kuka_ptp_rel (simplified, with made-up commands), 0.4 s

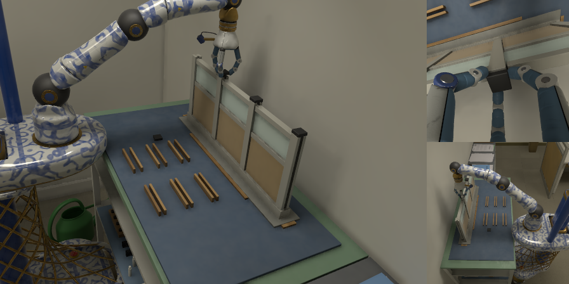R joints 14 45 10 36 -7 99 -54, 625 -110 327, 0 0 -100, 71 71 0, 33, tips 0 -24 146, 20 13 147, -23 13 146. Torso joints 584. Base. Camera -50 -1237 818, 44 74 -51, 88 -46 9

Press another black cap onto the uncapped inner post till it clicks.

PTP_REL {A1 0.26, A2 -0.70, A3 0.02, A4 3.36, A5 0.11, A6 -2.60, A7 0.18}
GRIP(18.1)
